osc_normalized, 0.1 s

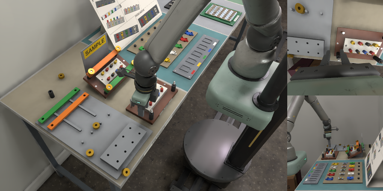R 288 409 70, 3 1 -100, 19 -98 -1, 32. Base. Camera 18 841 755, 34 -54 -77, -84 -55 2

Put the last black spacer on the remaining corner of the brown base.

[0.149, 0.077, 0.009, 0.013, -0.028, 0.038, 0.42, 0.000, 0.000, 0.000]
